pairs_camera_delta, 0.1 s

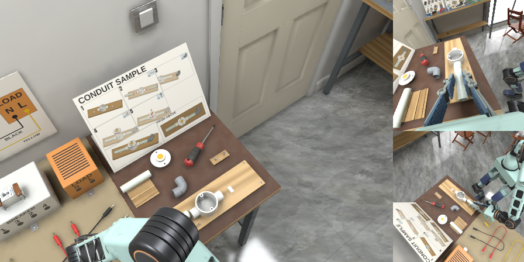R -80 275 1020, 69 -9 72, 57 68 -46, 23. Camera 1082, -2 -55 -84

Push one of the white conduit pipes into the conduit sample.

position x=+1 y=+8 z=+14 rotation rx=+0.3 ry=+0.2 rz=-0.2 grip=-11
